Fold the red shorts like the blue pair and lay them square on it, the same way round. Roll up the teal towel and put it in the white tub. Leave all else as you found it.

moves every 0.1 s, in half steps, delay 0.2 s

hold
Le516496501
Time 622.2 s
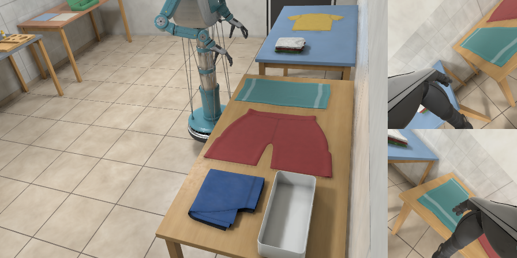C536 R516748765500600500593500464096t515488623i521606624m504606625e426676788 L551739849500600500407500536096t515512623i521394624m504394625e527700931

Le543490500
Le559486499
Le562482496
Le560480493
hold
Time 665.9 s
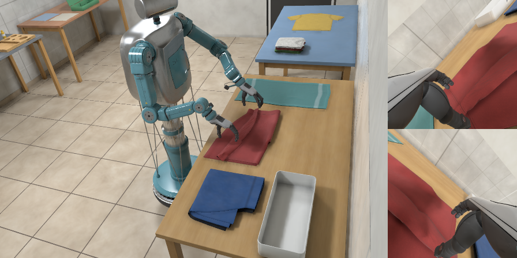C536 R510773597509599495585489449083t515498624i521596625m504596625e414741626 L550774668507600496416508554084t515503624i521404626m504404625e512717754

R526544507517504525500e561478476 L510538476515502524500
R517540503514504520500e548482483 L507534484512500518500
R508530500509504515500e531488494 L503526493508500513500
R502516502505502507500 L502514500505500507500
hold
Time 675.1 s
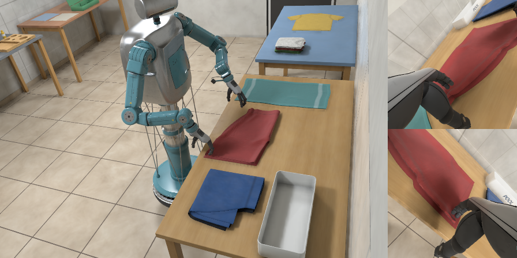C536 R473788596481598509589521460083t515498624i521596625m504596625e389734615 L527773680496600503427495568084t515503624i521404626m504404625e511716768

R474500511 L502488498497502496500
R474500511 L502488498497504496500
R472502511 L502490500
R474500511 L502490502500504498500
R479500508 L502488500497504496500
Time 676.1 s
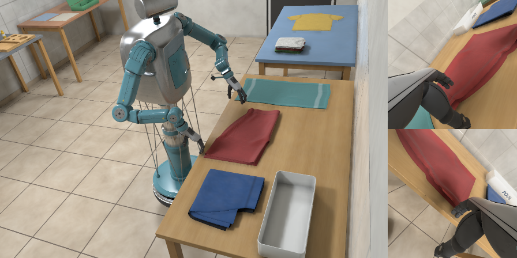C536 R460788601481598509589521460083t515498624i521596625m504596625e376731619 L528768679500600500430500572084t515503624i521404626m504404625e512714770

hold
Re499488476
Re498470443
Re498458423
Re505452420
Re512450422
Re519450429
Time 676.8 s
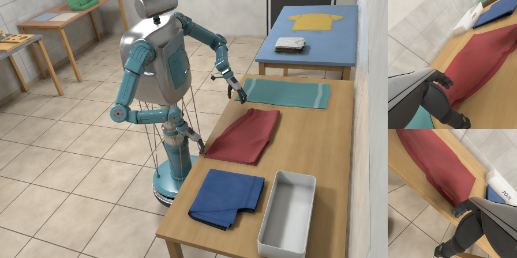C536 R460788601481598508589521460083t515498624i521596625m504596625e376725609 L528768679500600500430500572084t515503624i521404626m504404625e512714770

R500500500e522450433
Re527450438
Re530452445
Re532456453
R500500500e533460459
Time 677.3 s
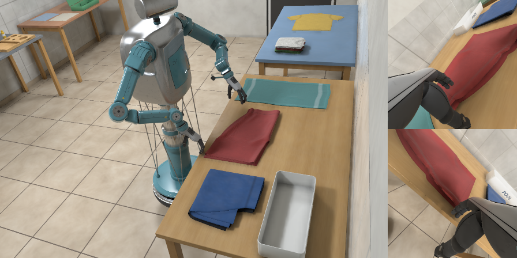C536 R460788601481598508589521460083t515498624i521596625m504596625e380712590 L528768679500600500430500572084t515503624i521404626m504404625e512715770

Re532464465
Re531466470
Re530470474
Re528474478
Re527474481
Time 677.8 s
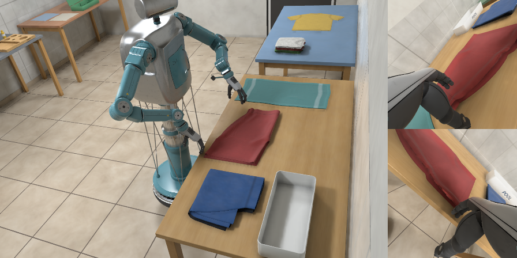C536 R460788601481598509589521460083t515498624i521596625m504596625e388702580 L528768679500600500430500572084t515503624i521404626m504404625e512714770

Re526478485
Re524480487
Re524482487
R500498500t500504500i500497500m500498500e522480488 L502500500500502500500t500496500i500501500m500502500
R507484507500504498500t500510500i500491500m500492500e515488493 L509498506498506500500t500490500i500506500m500508500
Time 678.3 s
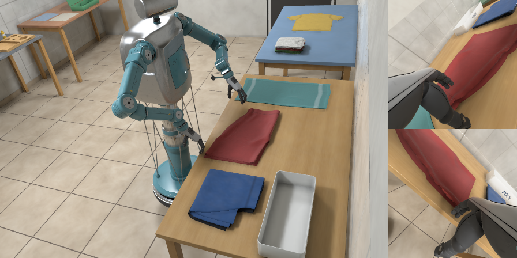C536 R460788601481598509589521460083t515498624i521596625m504596625e395696575 L528768679500600500430500572084t515503624i521404626m504404625e512714770

R517464513499508494500t500514500i500487500m500488500e506492497 L519496513496512499500t500486500i500511500m500512500
R531448533498512488500t500514500i500487500m500488500e508504500 L530496519494518499500t500487500i500510500m500512500
R546440550495516487500t500511500i500488500m500488500 L537496524492524501500t500488500i500510500m500512500
R555444565497516486500t500503500i500498500m500499500 L539496525490524502500t500496500i500510500m500505500
R560450570497514486500t501513499i500492500m500496500 L537494524490522500500t500497500i500504500m500505500
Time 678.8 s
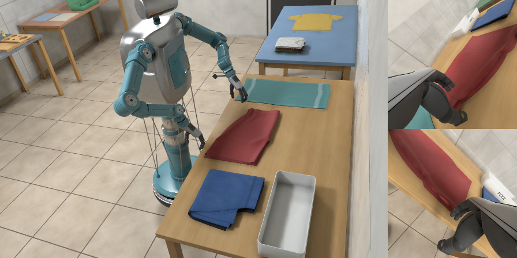C536 R464781604486599508588516455059t515511624i521584625m504585625e398693573 L532767681500600497436502577061t515490624i521414626m504415625e513712774

R561462576497514486500t500501500i500497500m500496500 L535494522492522500500t500498500i500505500m500503500
R562470580495516487500t500506500i500494500m500496500 L532494520492522501500t500493499i500504499m500504499
R562478582496518489500t499497501i500501500m500497500e582578556 L532496518492518501500t499500500i500502500m500501500
R562484582498518488500m500499500e586570565 L530496519492516501500t500496500i500504500m500502500
R561488584498518488500e583564576 L526498518494514503500t500501500i500499500m500500501
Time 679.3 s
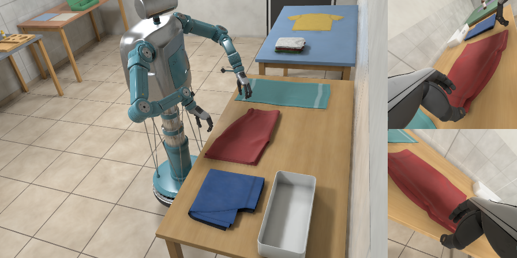C536 R480769623500600506582504442041t516520624i521575625m504577625e412709580 L541766687498599490454508588045t515483624i521423626m504424625e515703782

R559488585496516489500e581558584 L523496514496512503500
R559490587496516489500e578548591 L521496512496512501500m500499500
R559492587498514490500e575538594 L519498513496512501500t500501501e508484500
R559492589498514490500e569528597 L519498513496510501500
R559494589498514490500e566518600 L518498511496510501500
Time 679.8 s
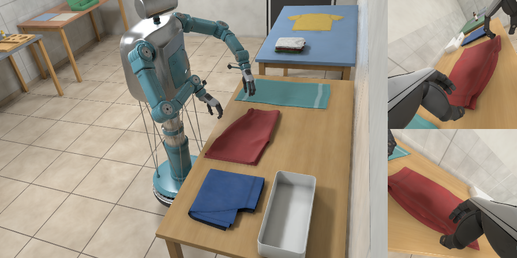C536 R497766645511599502571494430043t515518625i521576625m504576625e434725600 L548765690495599485465512593043t515482624i521424625m504424626e518698784

R559496589498512490500e560508601 L518498511496510503500
R557496587499512492500e553500600 L516498511496510503500
R557498587499512492500e551492600 L516496509496510501500
R557498587499510492500e556476593 L516498509496510501500
R548498572499508492500e553466574 L512498508496508501500
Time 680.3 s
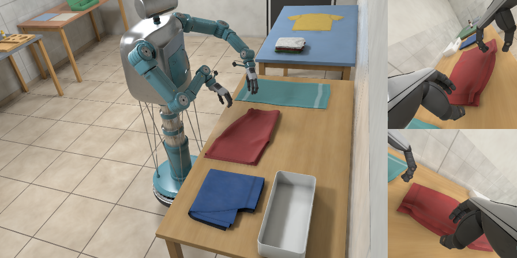C536 R512764665518598499562488423043t515518625i521576625m504576625e451729626 L553764693492598482473515595044t515483625i521424625m504424625e518697783

R534498553499506494500e541466553 L509498504498506500500
R517500527e522480528
R506500509e508492509
L500500500
hold
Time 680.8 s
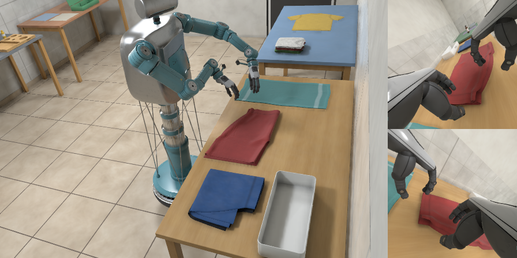C536 R525764684523597495555483418043t515518625i521576625m504576625e463722644 L556763695490597480480518596044t515483625i521424625m504424625e518699782

hold
B501502498
B501508490
B502519478
B504530466
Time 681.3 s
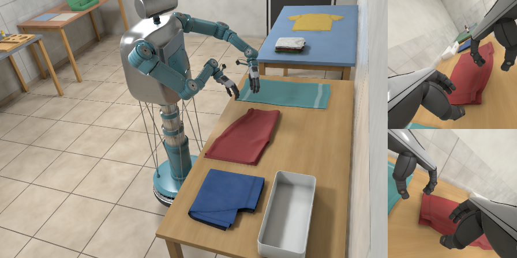C536 R525764684524597496555483418043t515518625i521576625m504576625e463722644 L556763695490598480480517596044t515483625i521424625m504424625e518699782

B506540456
B508547446
B510554438
B511559432
B511563428
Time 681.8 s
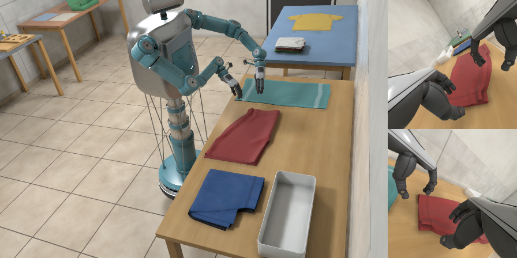C536 R532764685523597492541483410043t515518625i521576625m504576625e464722654 L564763691487598482496517598044t515483625i521424625m504424625e537699783

B511564426
B512564426
B512563428
B511559432
B510554438
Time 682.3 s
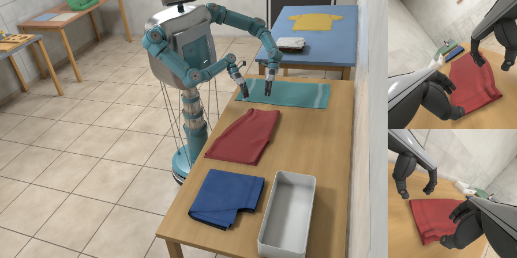C536 R542764685520597487517483403043t515518625i521576625m504576625e469722673 L574763682483598486521517596044t515483625i521424625m504424625e575699777

B508547445
B506539454
B504531465
B503521476
B502510488
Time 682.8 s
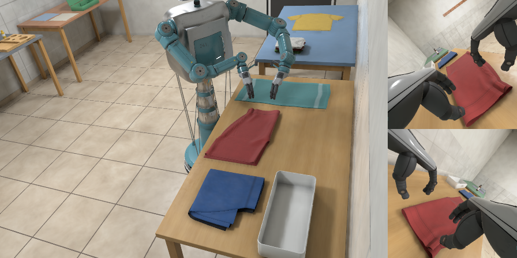C536 R552764681516597482493483402043t515518625i521576625m504576625e477722687 L583764671480598491544517588044t515483625i521424625m504424625e604699764

hold
hold
hold
hold
hold
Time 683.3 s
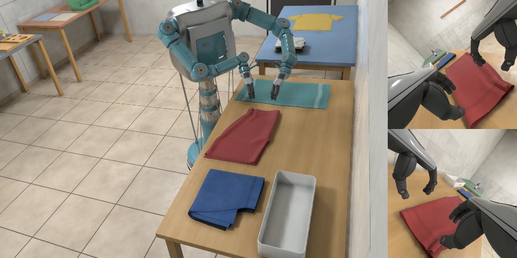C536 R552764681515597482490483402043t515518625i521576625m504576625e479722690 L583763669480598491546517587044t515483625i521424625m504424625e610699761

hold
hold
R500506500 L500506500e494520503
R500520500e502520498 L500520500e487554508
R500538500e502538498 L498540500e482582512
R500550500e502548498 L500552500e479590508
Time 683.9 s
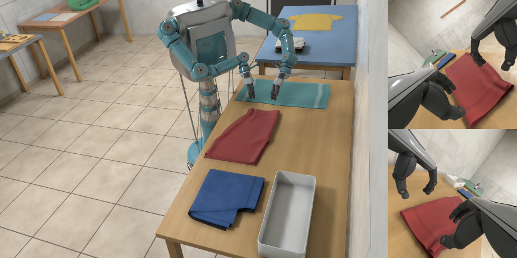C536 R553764681515597482490483402043t515518625i521576625m504576625e479722690 L583764669480598491546517587044t515483625i521424625m504424625e609700761

R500552500e502550498 L502552500e481584506
R500546500e501548496 L500544500e487574505
R500540500e503546493 L498538500e489570504
R500530500e504542491 L500530500e491566504
Re505528493 Le490548502
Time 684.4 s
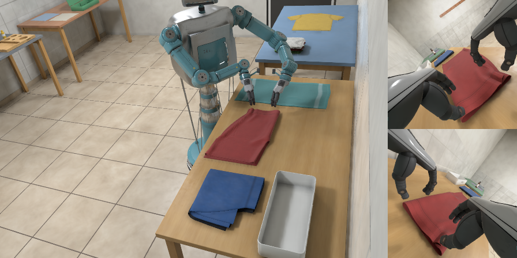C536 R553776681515597482490483402043t515518625i521576625m504576625e479734689 L583776670480598491546517587044t515483625i521424625m504424625e605722763

hold
hold
L500500500
hold
hold
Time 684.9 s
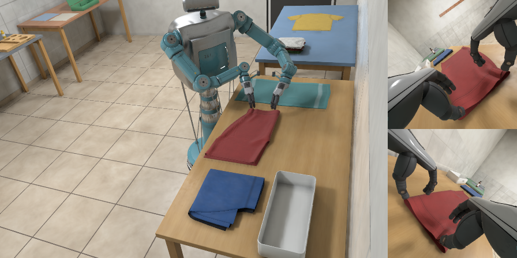C536 R553780681515597482490483402043t515518625i521576625m504576625e480740688 L583779670480598491546517587044t515483625i521424625m504424625e603731764

R504518499498502500500 L500518498
R506534499498504500500 L499536496502500500500
R508542499498504500500 L497544494
R507540497498504500500 L497540494502500500500
R504528499 L498530498
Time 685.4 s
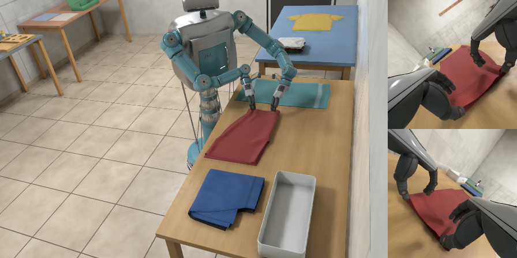C536 R553785681515597480488482402043t515518625i521576625m504576625e481740689 L583784669480598492546517587044t515483625i521424625m504424625e602732763

R502516500 L500518500
R500510500 L500510500
R500510500 L500508500
R500510500 L500510500
R500510500 L500510500
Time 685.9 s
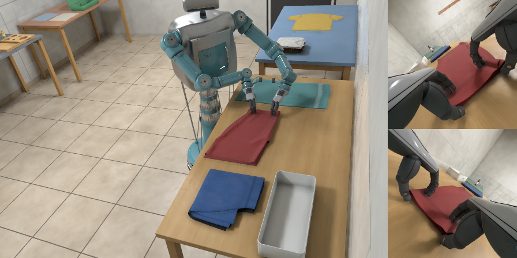C536 R554790680514597480487481403043t515518625i521576625m504576625e482741693 L583790668480598493546516587044t515483625i521424625m504424625e599735761

R500512498t501498500
Lt500500499
R497510496
R497510496498502500500t501496500
Rt501496500 L500508500500500500500
hold
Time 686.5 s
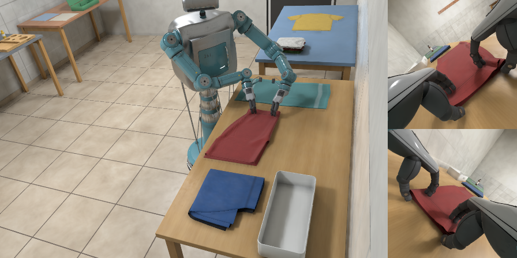C536 R555791681515597480487482403042t514520624i521576625m504576625e482742693 L583791669480598493546516587044t515483624i521424625m504424625e599735761

Rt502496501
R499508496t501503501i500495500m500495500 L498506498t500496501i500505500m500505500
R499506494 L497504496498500500500
R499504492496500501500i500495500m500495500 Li500505500m500505500
R498506490t501504500i500495500m500495500 L497506496496500503500t500495500i500505500m500505500
R498506490t500505500i500495500m500495500 L497506494t500495500i500505500m500505500
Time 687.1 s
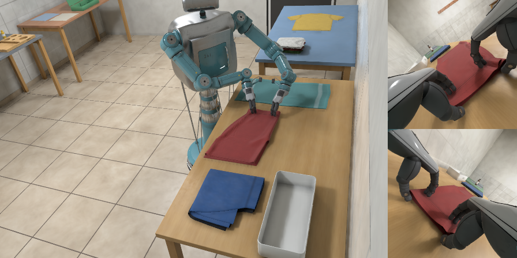C536 R554791681515597480486482403038t515520624i521573625m504573625e482742693 L583791668481598492546516587040t515481624i521427625m504426625e599735761

R498506490496500501500i500495500m500495500 L497506494496500503500t500495500i500505500m500505500
R498506490t500504500i500495500m500495500 L497506494t500495500i500505500m500506500
R496506491t500505500i500495500m500495500 L497506496498500502500t499495500i500505500m500506500
R496506491496502503500i500495500m500495500 L497508494496502503500t499494500i500505500m500506500
R498508490t500505500i500495500m500495500 L497508494t499494500i500505500m500506500
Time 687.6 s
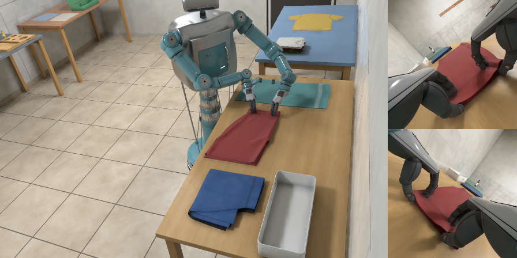C536 R554791679515596478487480403027t515524625i521566625m504566625e481742693 L582791667479597490546519587028t516477625i521434625m504433626e598736761

R498508490t499505500i500495500m500494500 L497508496498500500500t500494500i500505500m500506500
R498508490498500500500t500506500i500494500m500494500 L497508496498500502500t500494499i500505500m500507499
R496508491496500501500t499506500i500494500m500494500 L497508496498500502500t500494500i500505500m500507499
R496508491t499507499i500494499m500493499 L497508496498500502500t500494500i500506500m500507499
R496510491t499503499i500493499m500493499 L497508496498500500500i500506500m500501499
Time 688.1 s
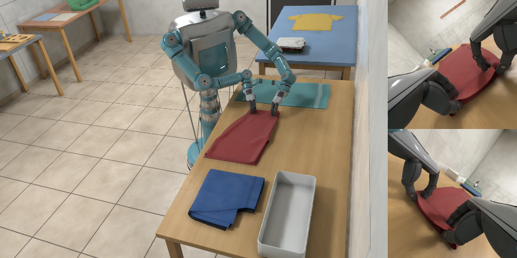C536 R554791678514596476486478403016t516528625i521559626m504560626e481741692 L581791666478597488546522586014t515470625i521441626m504440626e597736760

R496510491i500493499m500499499 L497508496498500500500t499494499i500506499
R497510493498500502500 Lt499495499i500507498
Ri500494499 L500508498t499497499i500505499m500501500
Rt499504499i500497499m500499500 Lt500486495i499510496m500505498
Rt501516496i499491496m500495498 L500508498500500500500t502474489i498518492m500509496
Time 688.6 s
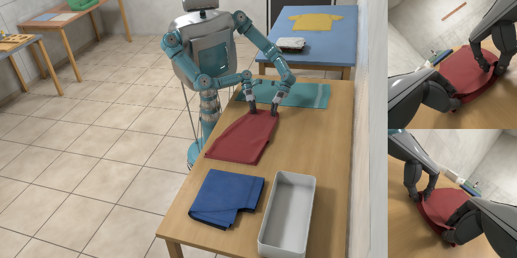C536 R554791676514596474487476404011t516528625i521552626m504556625e481741692 L581791665477596485546524586006t516465625i521446626m504442625e597737760

Rt502529490i498483492m500491496 Lt503465483i497524487m501512494
Rt503537484i498479488m501488494 Li498524488m501511495
Rt503537484i498480489m501489495
L502508502
Rm500493497
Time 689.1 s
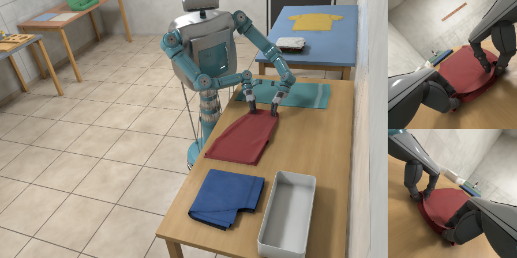C536 R554791676514596474487476404005t516530625i521548625m504553624e481741692 L580791664477596485546525585003t515464624i519447626m504445624e596737759

Ri498477488m500492497
Rt502534485
Ri497476488
R498504498502502502500t502534484m500492496 L500502502
R495496497504502501500t502534484i497475487m500491496 L500492500504498499500
R495484495506502499500t502535484e497494484 L502480498506498499500
R495470493506502499500m501491496e498490478 L501468496506498497500m500509496
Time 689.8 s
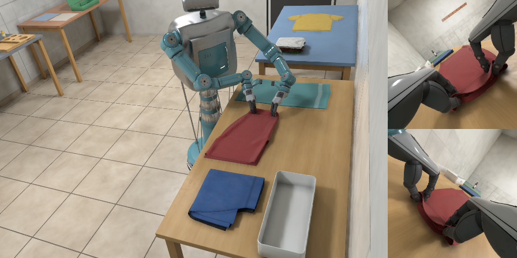C536 R554790676514595474487475404001t517534624i521550626m505550624e481741692 L580791664477596485546525585002t517464624i522447626m505445624e596737760

R495462493506502499500t501530487i497478489m501494497 L499462492506498497500t503466484
R494462489508504500500t500523491i497483492m501496498e497486474 L498462488509498496500
R493464487510504500500t500518494i498486494m501497499e498480466 L497462484509498496500
R493464483512504498500e499474460 L495464483509498494500i496525488m500509496
R491466483510502498500t499519494e497472460 L495466483509498494500t503466483
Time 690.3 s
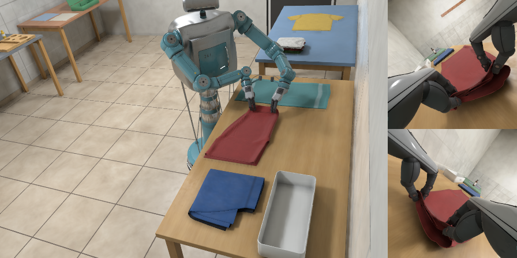C536 R553783674514597479484481403000t517534625i522550626m504548624e480739686 L580783663479597490545518588002t517463624i522447626m505446624e599733758

R493466483508502499500e497472462 L497464482507498497500m500509495
R493472485508502500500e498476470 L497470484506500497500t503465483i496525487m501509495
R494478489506502501500e498482478 L498478488504500497500
R495488495e499488486 L499488492
Rt500520493
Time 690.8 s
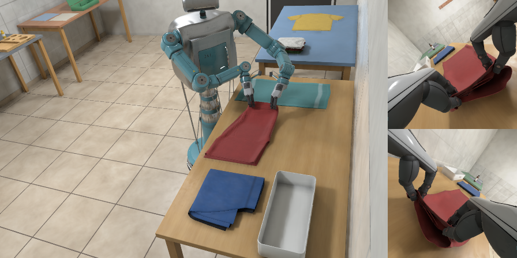C536 R551775670516598486481489402000t517534625i521551626m505549625e479732677 L579775659483598497544511589001t517464625i522448626m504447624e601729752

R500500502t501524491i498483492m500495497 L502500500
Rt501527489i498480491m500493496 L502500502500500500500
Rt502530487i497478489
Rt502533485i496476488m501491495 L502500500
Rt502536483i496474487
hold
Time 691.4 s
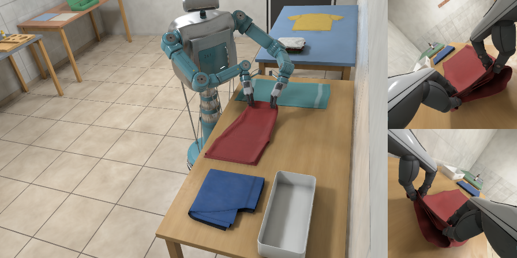C536 R550773669515598488481491402000t517535625i522550626m504548624e479731675 L578773658484599498544509589001t517464625i522448626m505447624e601728750

hold
R498494498502500500500m499490494 L502494498502498498500
R497486496504500499500e497488486 L501486496
R497476493506500499500e498476476 L499476492503498495500
R494470491508500499500e496478476 L498470490505496493500
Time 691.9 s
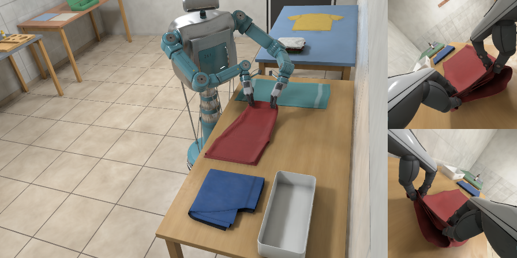C536 R550772669515598489481492402000t517535625i522550626m506549625e479730675 L579772658484599499543508590001t517464625i522448626m505447624e601728750

R494468491508500499500 L498466488504494491500
R492470491508500500500 L498466488504494491500
R495474493506500501500 L499472492505496493500
R495482495 L501480494503498495500
R497490496502498500500 L503490495
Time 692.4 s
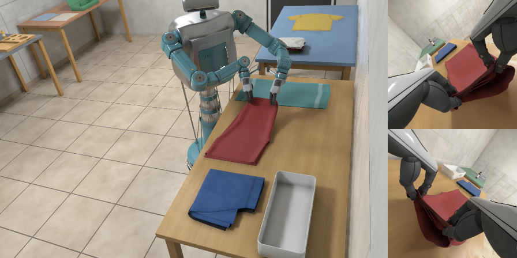C536 R549765667517598495481498402000t517535625i522550626m504548624e478726670 L578765656490599502540502592001t517464625i522448626m505447624e602724746

R498496500
hold
hold
B500499500
B503496500
B509489500
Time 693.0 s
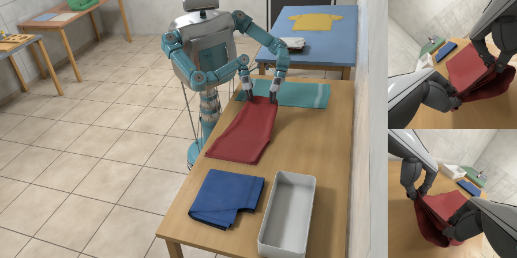C536 R549762666518598496481500402000t517535625i522550626m504548624e477725668 L577762655492600503539500592001t517464625i522448626m505447624e602722745

B516481500
B522473500
B528466500
B533461500
B536456500
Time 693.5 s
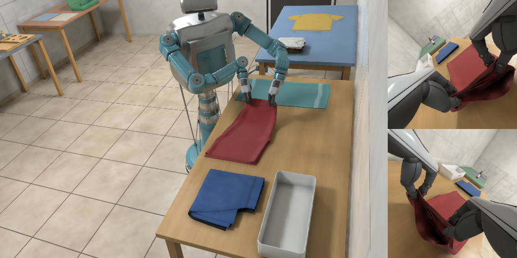C536 R545762657517598496481500402000t517535625i522550626m504547624e474725659 L574762646492600503539500592001t517464625i522448626m505447624e598722735

B539453501
B541450501
B542449500
B542449500
B541451500
